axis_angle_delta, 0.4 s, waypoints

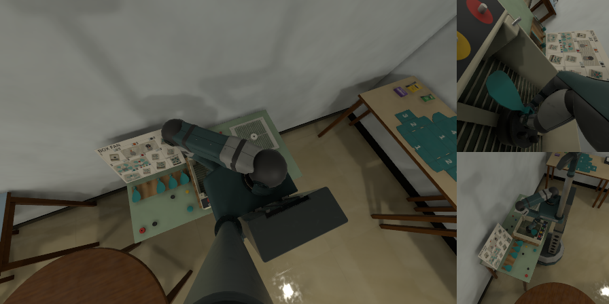R 227 153 824, 25 -14 -96, 44 90 -2, 4, tips 16 33 125, 16 58 126, 7 45 63. Base. Camera -8 152 1791, 34 -13 -93, -37 -93 0

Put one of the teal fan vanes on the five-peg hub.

position: 0.0 0.0 -0.9; gripper: 0.0; thumb: 0.1 0.4 -0.1; index: 0.1 -0.5 -0.1; middle: 0.0 0.0 0.0
base: 0.0 0.0 0.0
